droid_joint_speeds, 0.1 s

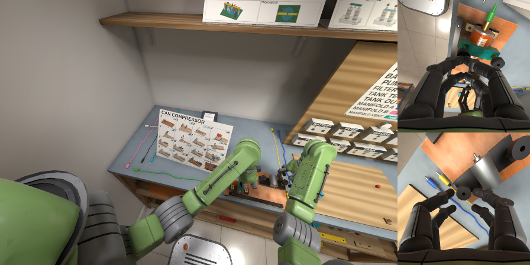R joints 21 1 46 65 120 147 48, 497 -358 73, -1 0 -100, 63 78 0, 33, tips 18 -24 146, 18 24 147, -18 23 146, -18 -24 146. L joints -42 -11 67 62 58 -134 -72, 406 -141 142, 7 -25 -97, 97 23 1, 0, tips 18 4 145, 18 -5 146, -18 -5 146, -18 5 146. Torso joints 772. Base. Camera 107 17 758, 65 15 -74, 23 -97 0

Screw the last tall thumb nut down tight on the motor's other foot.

[-0.04, -0.04, 0.13, -0.14, 0.05, -0.08, -0.83, 0.75, 0.000, 0.000, 0.000, 0.000, 0.000, 0.000, 0.000, 0.000, 0.000, 0.000, 0.000, 0.000, 0.00, 0.00, 0.00, 0.00, 0.00, 0.00, 0.00, 1.00, 0.000, 0.000, 0.000, 0.000, 0.000, 0.000, 0.000, 0.000, 0.000, 0.000, 0.000, 0.000, 0.000, 0.000, 0.000, 0.00]
